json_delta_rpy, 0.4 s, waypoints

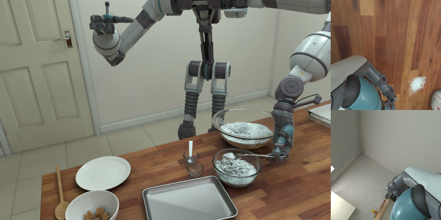R 632 -165 512, 27 96 7, 96 -27 10, 119, tips 21 -14 152, 30 130 154, 6 130 155. L 775 469 124, 97 -19 -12, 10 -7 99, 0, tips 27 -48 153, 38 -63 154, 6 -65 153. Camera 1559 468 642, -81 -39 -43, -41 91 -6

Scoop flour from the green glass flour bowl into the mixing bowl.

{"right": {"position": {"x": 0.2, "y": -0.1, "z": -0.1}, "thumb": {"thumb_x": -0.2, "thumb_y": 0.0, "thumb_z": 0.0}, "middle": {"middle_x": -0.1, "middle_y": 0.0, "middle_z": 0.0}}, "left": {"position": {"x": -19.3, "y": 2.9, "z": 15.8}, "rotation": {"roll": -11.9, "pitch": 3.1, "yaw": 6.2}, "thumb": {"thumb_x": 0.5, "thumb_y": -26.3, "thumb_z": -11.1}, "index": {"index_x": -8.8, "index_y": 16.8, "index_z": -7.7}, "middle": {"middle_x": 0.5, "middle_y": 9.0, "middle_z": -5.5}}}
